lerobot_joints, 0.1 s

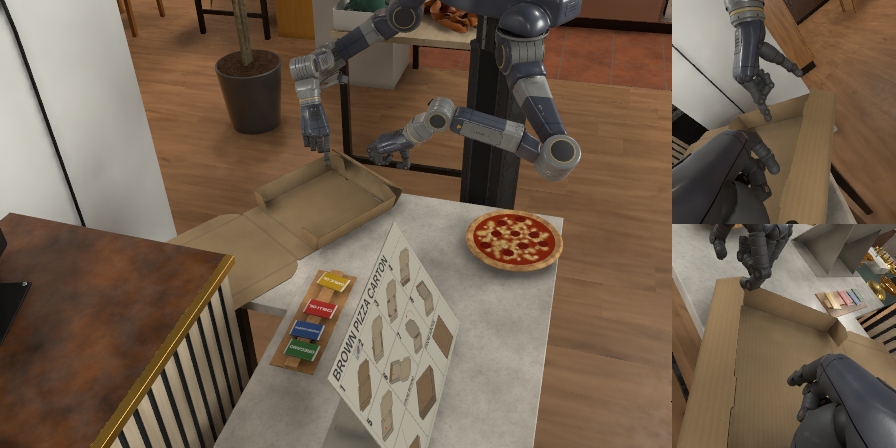R joints 49 57 -72 96 72 -80 -25, 475 -134 100, -6 -6 -100, 46 89 -8, 68, tips 15 -9 124, 15 103 125, 6 44 74, -10 40 66, -22 39 60. L joints 59 57 -92 118 61 -58 0, 401 57 104, 4 -13 -99, -56 82 -14, 31, tips 16 -16 109, 16 -79 110, 6 -43 74, -10 -40 66, -22 -39 60. Torso joints 519. Base. Camera 1433 1200 1121, -47 -63 -62, -78 63 -5
{"right_j1.pos": 48.5, "right_j2.pos": 57.2, "right_j3.pos": -71.9, "right_j4.pos": 95.9, "right_j5.pos": 72.1, "right_j6.pos": -79.6, "right_j7.pos": -24.5, "right_grip.pos": 71, "right_thumb_x.pos": 14.6, "right_thumb_y.pos": -9.4, "right_thumb_z.pos": 123.7, "right_index_x.pos": 14.8, "right_index_y.pos": 103.2, "right_index_z.pos": 124.5, "right_middle_x.pos": 5.8, "right_middle_y.pos": 43.8, "right_middle_z.pos": 73.8, "right_ring_x.pos": -10.0, "right_ring_y.pos": 39.8, "right_ring_z.pos": 66.1, "right_little_x.pos": -21.7, "right_little_y.pos": 38.9, "right_little_z.pos": 59.8, "left_j1.pos": 59.3, "left_j2.pos": 56.6, "left_j3.pos": -92.4, "left_j4.pos": 118.2, "left_j5.pos": 61.0, "left_j6.pos": -58.3, "left_j7.pos": 0.3, "left_grip.pos": 32, "left_thumb_x.pos": 16.0, "left_thumb_y.pos": -15.5, "left_thumb_z.pos": 108.6, "left_index_x.pos": 15.6, "left_index_y.pos": -79.5, "left_index_z.pos": 110.2, "left_middle_x.pos": 5.9, "left_middle_y.pos": -43.3, "left_middle_z.pos": 74.4, "left_ring_x.pos": -9.8, "left_ring_y.pos": -40.1, "left_ring_z.pos": 65.8, "left_little_x.pos": -21.6, "left_little_y.pos": -38.9, "left_little_z.pos": 59.8, "t1.pos": 518.6, "forward.pos": 0.0, "left.pos": 0.0, "turn_left.pos": 0.0}

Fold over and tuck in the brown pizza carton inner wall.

{"right_j1.pos": 38.5, "right_j2.pos": 63.1, "right_j3.pos": -70.2, "right_j4.pos": 78.6, "right_j5.pos": 77.3, "right_j6.pos": -78.5, "right_j7.pos": -36.2, "right_grip.pos": 71, "right_thumb_x.pos": 14.5, "right_thumb_y.pos": -10.0, "right_thumb_z.pos": 124.1, "right_index_x.pos": 14.9, "right_index_y.pos": 103.1, "right_index_z.pos": 124.5, "right_middle_x.pos": 5.8, "right_middle_y.pos": 43.6, "right_middle_z.pos": 73.6, "right_ring_x.pos": -10.1, "right_ring_y.pos": 40.7, "right_ring_z.pos": 65.5, "right_little_x.pos": -21.3, "right_little_y.pos": 39.4, "right_little_z.pos": 59.5, "left_j1.pos": 70.5, "left_j2.pos": 49.5, "left_j3.pos": -102.8, "left_j4.pos": 120.1, "left_j5.pos": 59.6, "left_j6.pos": -46.3, "left_j7.pos": -9.7, "left_grip.pos": 30, "left_thumb_x.pos": 16.0, "left_thumb_y.pos": -17.5, "left_thumb_z.pos": 109.7, "left_index_x.pos": 16.6, "left_index_y.pos": -74.5, "left_index_z.pos": 107.2, "left_middle_x.pos": 5.9, "left_middle_y.pos": -43.7, "left_middle_z.pos": 73.9, "left_ring_x.pos": -9.9, "left_ring_y.pos": -40.8, "left_ring_z.pos": 64.9, "left_little_x.pos": -20.6, "left_little_y.pos": -38.9, "left_little_z.pos": 58.8, "t1.pos": 519.3, "forward.pos": 0.1, "left.pos": 0.0, "turn_left.pos": 0.0}
